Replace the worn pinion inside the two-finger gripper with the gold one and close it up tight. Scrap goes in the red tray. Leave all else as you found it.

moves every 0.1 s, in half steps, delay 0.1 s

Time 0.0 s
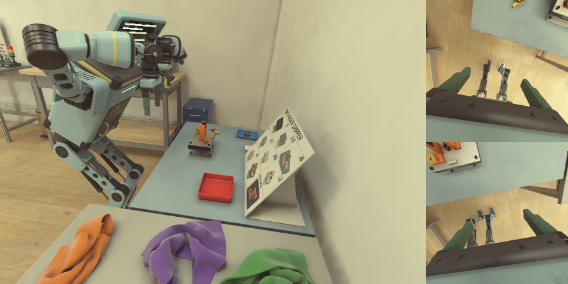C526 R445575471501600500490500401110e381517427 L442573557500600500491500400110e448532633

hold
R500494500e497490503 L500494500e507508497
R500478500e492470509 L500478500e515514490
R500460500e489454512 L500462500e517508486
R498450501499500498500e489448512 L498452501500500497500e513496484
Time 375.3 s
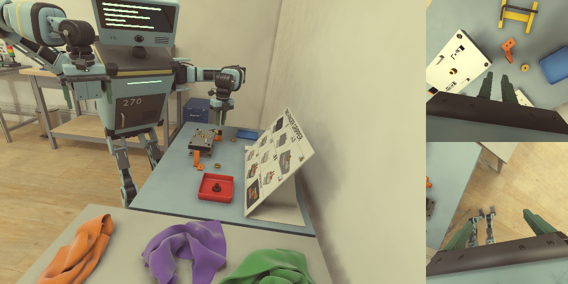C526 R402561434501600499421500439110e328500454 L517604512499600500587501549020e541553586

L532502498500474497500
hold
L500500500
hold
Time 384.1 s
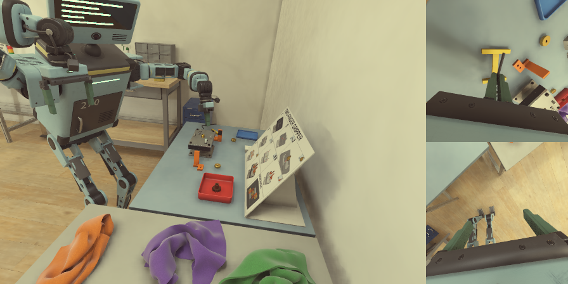C526 R394561424501600500450500414110e317500414 L502619546511596473534471411004e458559629

L509468444550546508500e554470359
L512470442552546504500e539468353
L516470441553546499500
L516470441552546494500
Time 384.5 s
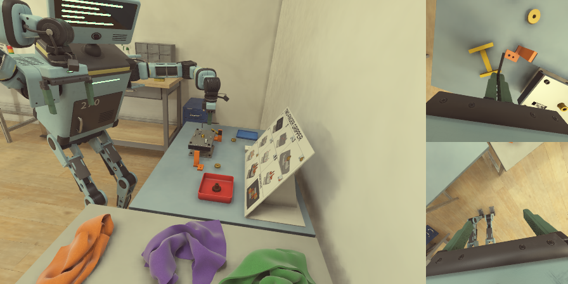C526 R394561423501600500450500414110e317500414 L504613536500600504506504400004e470552600

L519468441551546490500
L522468438550546486500
L525466436548546480500
L525466436545546476500
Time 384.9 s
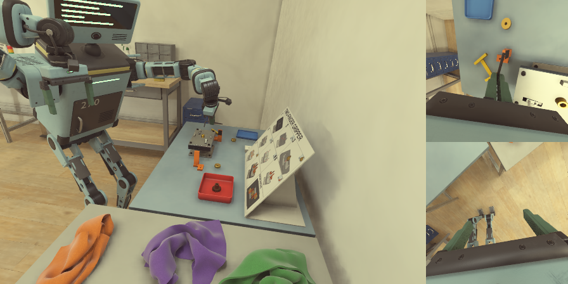C526 R394561423501600500450500413110e317499414 L508606522515589543471545416004e470548569

L527468437543546473500e465488402
L527472437542546469500e462490415
L522492454536542468500
L514514473529536472500
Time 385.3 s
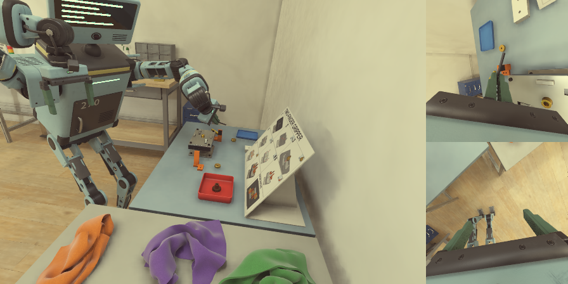C526 R394561423501600500450500414110e317500414 L513600510543569558459572444004e462545547

L510520490516522485500
L505508496506510495500
hold
hold
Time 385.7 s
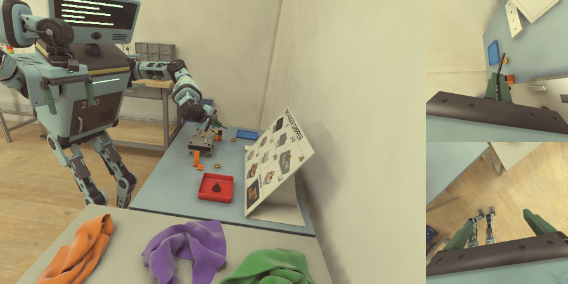C526 R394561423501600500450500413110e317500414 L516601505565550557462586467004e461547544

L499508498497502500500
L499518498
L502518499499502498500
L503510500
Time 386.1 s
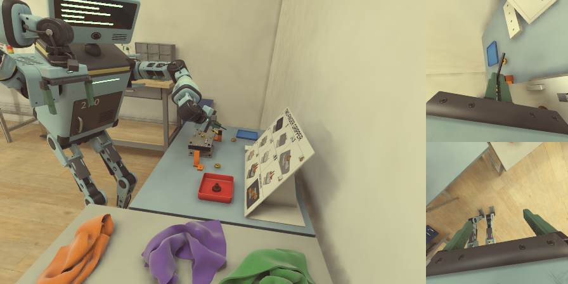C526 R394561423501600500450500414110e317500414 L516603504566551555462586467004e461548544

L501506502
L500506500
hold
hold
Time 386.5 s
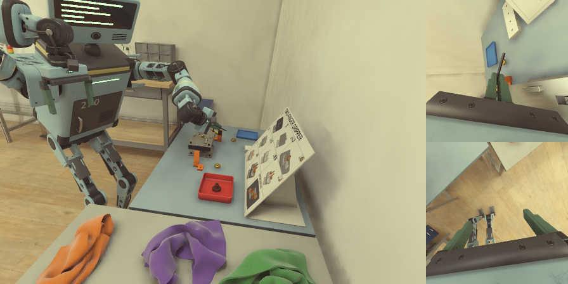C526 R394561423501600500450500414110e317500414 L516604504567550555462587467004e461549544

L500490500
L498476501
L500478500
L500492500
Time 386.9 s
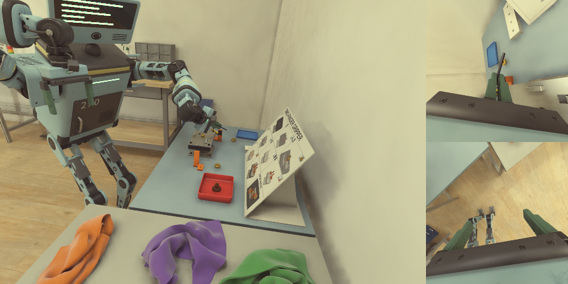C526 R394561423501600500450500413110e317500414 L516602504567550555462587467004e461547545

hold
hold
L500510500500502500500
L497520500500504500500
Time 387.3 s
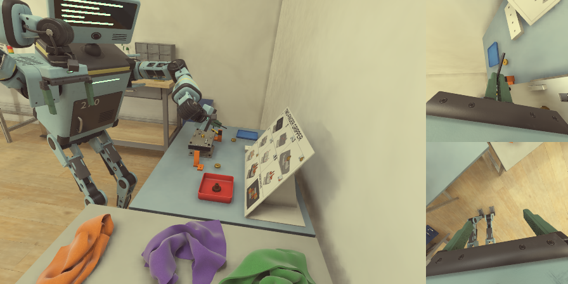C526 R394561423501600500450500414110e317500414 L516601504567550555462586467004e461547545

L500520500500504500500
L503510500
L500506500
L499506498
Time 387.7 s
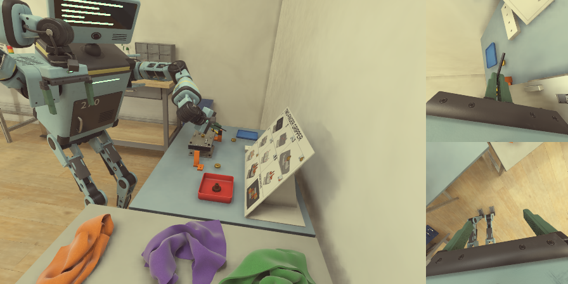C526 R394561423501600500450500413110e317500414 L516604504568550553461586468004e462548545

L499506498
hold
hold
hold
L495500497500514500500
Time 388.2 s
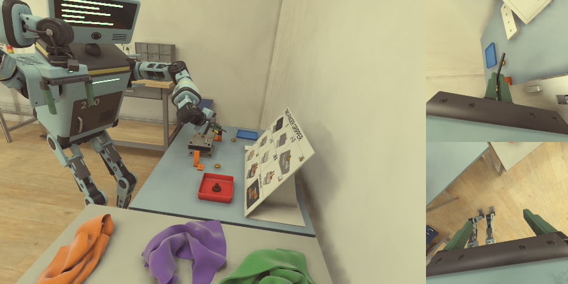C526 R394561423501600500450500413110e317500414 L516605504568550553461587468004e462549545

L492500493500530500500e511468530
L491500495500536500500e514468540
L491500495501536502500e514474543
L489500496501538502500e515474544
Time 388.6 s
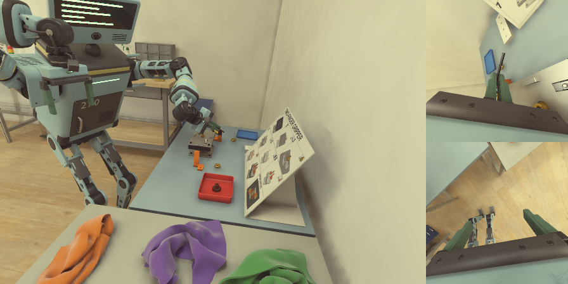C526 R394561423501600500450500414110e317500414 L515605503575550543458587474004e464544551

L489500496501538502500e511474545
L488500497501538502500
L486500498501538502500
L486500498501538502500e515502557
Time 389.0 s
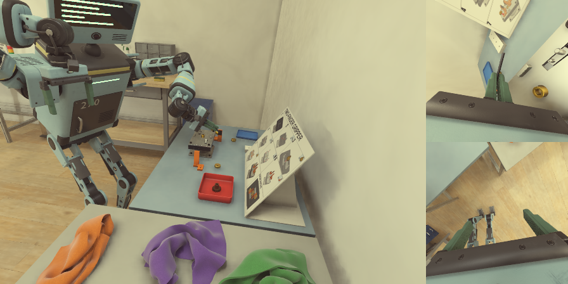C526 R394561423501600500450500414110e317500414 L513605502585550518452587488004e466539560

L486500501503538500500e515508560
L486500501503538500500e509498557
L484500503503536500500e508500558
L490500503503522500500e506506539
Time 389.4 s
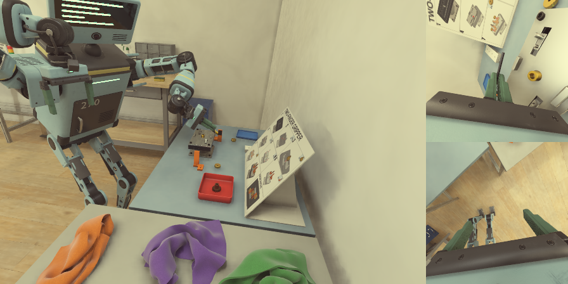C526 R394561423501600500450500414110e317500414 L510605501587550493450587502004e469539572

hold
L495500504
hold
L497500505503500500500
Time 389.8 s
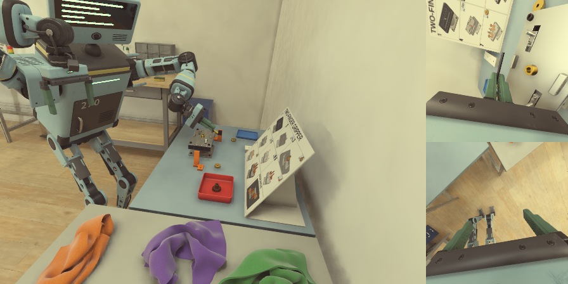C526 R394561423501600500450500414110e317500414 L509605501586550485451587506004e469540577

L501500504503486500500
L507498505504472502500
L507484505504476502500
L501466502
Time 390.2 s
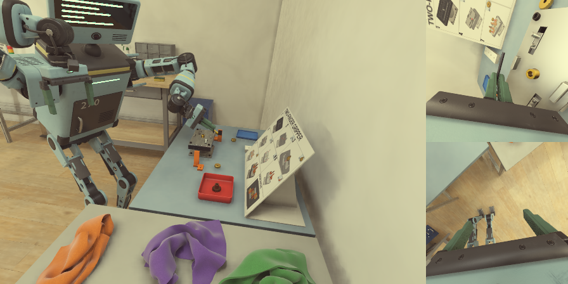C526 R394561423501600500450500414110e317500414 L510605501586551496449586501004e469541573

L490458488
L478462469e490478472
L459482443e485488440
L446502423e482504420
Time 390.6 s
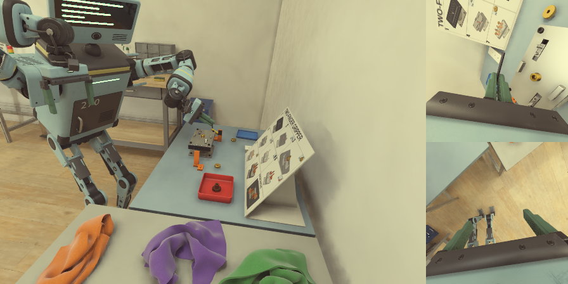C526 R394561424501600500450500413110e317500414 L508597498586551498449586500004e468537570

L440512415e478518412
L440512415499502498500e472516414
L441512420
L443510423
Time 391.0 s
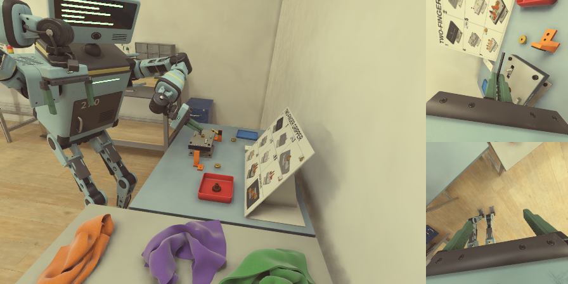C526 R394561423501600500450500414110e317500414 L494599478587550497450587501004e463539551

L453508435
L466506455
L483504475
hold
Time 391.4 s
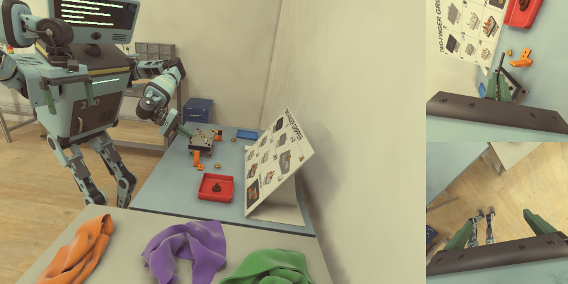C526 R394561423501600500450500414110e317500414 L484601466587550497450587500004e457543538

L500500500
hold
L500500500500502500500
L497510500498510501500
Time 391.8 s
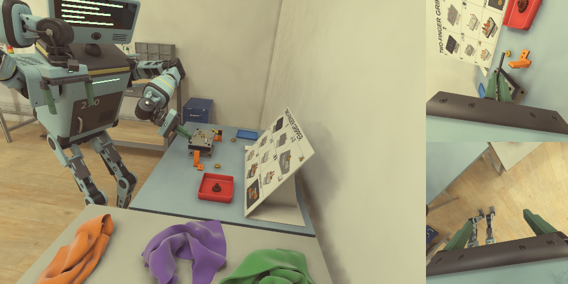C526 R394561423501600500450500413110e317500414 L484601466587550497450587501004e456544537

L496520498495516504500e512500518
L499518498e507498512
L502510499
L502508499
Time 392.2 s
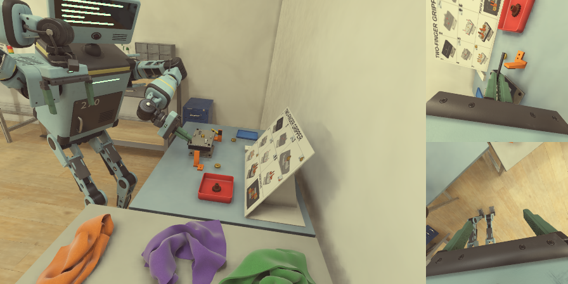C526 R394561424501600500450500413110e317500414 L484604465585551489449586502004e458544539

L500506500
L500504500500502500500
L500502500
hold
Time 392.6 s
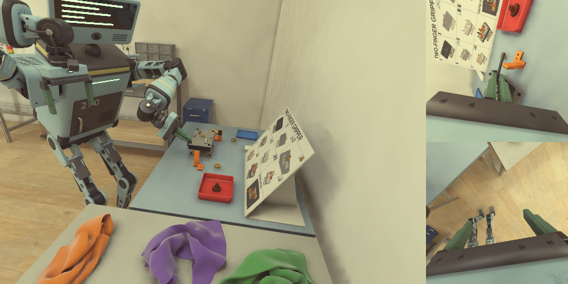C526 R394561423501600500450500414110e317500414 L484605465585551489449586503004e458544539

hold
L496502501500514500500
L491502502500528500500
L490500503500534503500
L490502503501536502500
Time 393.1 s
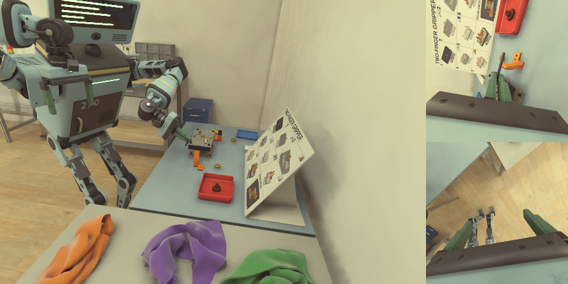C526 R394561423501600500450500413110e317500414 L483605465584551483450586507004e460543543

L488502504502538499500e520482551
L487502506503538500500e519480552
L488502507503540500500e518484555
L488502510503540500500e517486556
